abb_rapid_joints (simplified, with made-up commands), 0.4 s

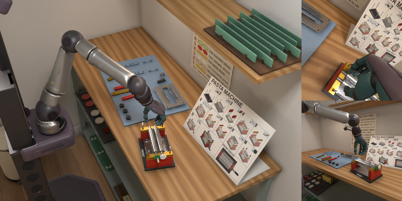R joints -8 30 -62 94 49 58 -56, 474 -257 145, -22 6 -97, 95 -19 -23, 31, tips 15 23 124, 21 70 125, 4 70 125, -12 70 121, -28 72 109. Torso joints 618. Base. Camera -47 -1334 1290, 33 68 -65, 90 -44 -1
MoveAbsJ [-8.2,30.2,-62.0,94.0,48.8,58.3,-56.2], v10, fine, tool0;
g_MoveTo 31.4;
Set_thumb [14.9,23.5,124.0];
Set_index [21.1,69.7,125.3];
Set_middle [3.7,70.1,125.2];
Set_ring [-12.4,70.0,121.5];
Set_little [-27.7,72.2,108.9];
Set_torso [618.0];
Set_base [0.0,0.0,0.0];

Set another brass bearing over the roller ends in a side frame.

MoveAbsJ [-34.2,20.3,-68.4,105.8,41.1,47.5,-45.9], v300, fine, tool0;
g_MoveTo 30.9;
Set_thumb [15.2,24.3,123.3];
Set_index [21.1,69.6,125.3];
Set_middle [3.8,69.9,124.7];
Set_ring [-12.4,70.2,121.5];
Set_little [-27.7,72.4,108.9];
